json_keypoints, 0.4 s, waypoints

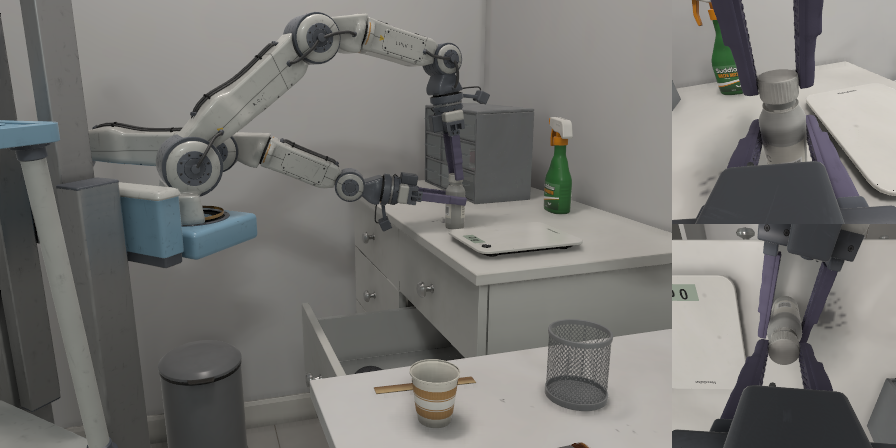R 743 -521 465, 9 -11 -99, 77 64 0, 30. L 746 -526 408, 54 -83 -16, -84 -55 0, 40. Camera -513 -1001 692, 82 52 -24, 53 -85 -3
{"right": {"points": [732.1, -508.1, 583.9, 723.3, -537.5, 465.2, 761.9, -505.5, 465.0]}, "left": {"points": [681.0, -427.3, 427.4, 720.8, -542.7, 407.6, 770.7, -510.1, 407.7]}}

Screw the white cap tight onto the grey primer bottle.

{"right": {"points": [743.3, -521.7, 582.0, 724.4, -529.4, 462.0, 761.7, -514.7, 462.0]}, "left": {"points": [680.8, -427.0, 426.2, 724.8, -539.8, 407.3, 766.4, -512.7, 407.4]}}
